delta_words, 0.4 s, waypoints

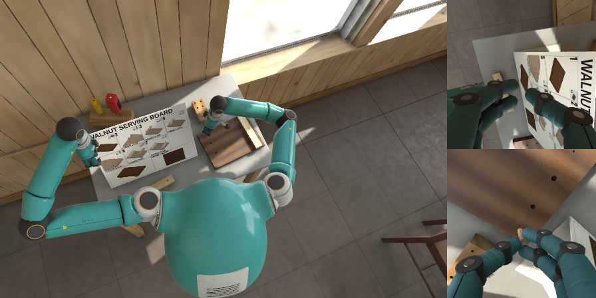R 51 1260 610, -12 99 0, -41 -5 -91, 0, tips 0 -8 146, 12 9 147, -12 3 145. L -366 1041 376, 0 100 1, -20 -1 98, 8, tips 0 13 145, 12 -12 147, -12 -12 147. Base. Camera 1359, 9 92 38, 100 -9 0

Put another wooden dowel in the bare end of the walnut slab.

R right 7 down 26 near 31 tipnear 1 ccw 7t500503499i500494498m500501500 L right 0 open 1t500500500i500500500m500500500 B500500500
